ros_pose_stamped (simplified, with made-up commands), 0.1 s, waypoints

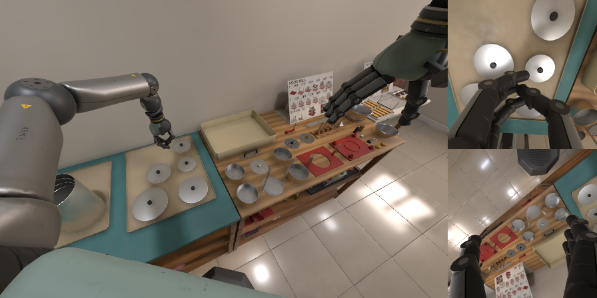R 472 -238 548, 0 0 -100, 0 100 0, 126, tips 0 -75 145, 23 74 147, 0 74 147, -23 74 147. L 628 396 183, 0 -1 -100, 58 -81 0, 0, tips 0 0 140, 23 1 144, 0 -13 147, -23 2 144. Base. Camera 134 15 753, 66 12 -74, 18 -98 0
right_pose: {position: {x: 0.4725, y: -0.2376, z: 0.5482}, orientation: {x: 0.000, y: -1.000, z: 0.001, w: 0.001}}
right_gripper: {position: 0.1261}
right_thumb: {thumb_x: 0.0000, thumb_y: -0.0753, thumb_z: 0.1451}
right_index: {index_x: 0.0230, index_y: 0.0737, index_z: 0.1467}
right_middle: {middle_x: 0.0000, middle_y: 0.0737, middle_z: 0.1467}
right_ring: {ring_x: -0.0230, ring_y: 0.0737, ring_z: 0.1467}
left_pose: {position: {x: 0.6279, y: 0.3965, z: 0.1827}, orientation: {x: 0.952, y: 0.305, z: -0.003, w: 0.003}}
left_gripper: {position: 0.0000}
left_thumb: {thumb_x: 0.0000, thumb_y: 0.0000, thumb_z: 0.1404}
left_index: {index_x: 0.0230, index_y: 0.0008, index_z: 0.1443}
left_middle: {middle_x: 0.0000, middle_y: -0.0128, middle_z: 0.1471}
left_ring: {ring_x: -0.0230, ring_y: 0.0018, ring_z: 0.1441}
base: {forward: 0.0000, left: 0.0000, turn_left: 0.000}

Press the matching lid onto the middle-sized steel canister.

right_pose: {position: {x: 0.4719, y: -0.2382, z: 0.5483}, orientation: {x: 0.000, y: -1.000, z: 0.001, w: 0.001}}
right_index: {index_x: 0.0230, index_y: 0.0736, index_z: 0.1468}
right_middle: {middle_x: 0.0000, middle_y: 0.0736, middle_z: 0.1468}
right_ring: {ring_x: -0.0230, ring_y: 0.0736, ring_z: 0.1468}
left_pose: {position: {x: 0.6305, y: 0.3907, z: 0.1721}, orientation: {x: 0.952, y: 0.305, z: -0.003, w: 0.003}}
left_gripper: {position: 0.0033}
left_thumb: {thumb_x: 0.0000, thumb_y: 0.0110, thumb_z: 0.1423}
left_index: {index_x: 0.0230, index_y: -0.0077, index_z: 0.1460}
left_middle: {middle_x: 0.0000, middle_y: -0.0134, middle_z: 0.1461}
left_ring: {ring_x: -0.0230, ring_y: -0.0076, ring_z: 0.1458}
base: {forward: -0.0001, left: -0.0002, turn_left: 0.000}
